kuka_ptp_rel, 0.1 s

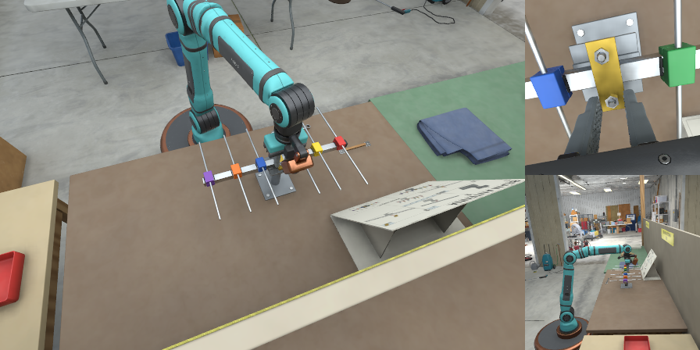R joints -8 6 86 0 87 13, 716 92 171, 0 0 -100, 8 100 0, 25. Camera 1066 -164 788, -46 25 -85, 44 90 3

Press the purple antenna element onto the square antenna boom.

; hold
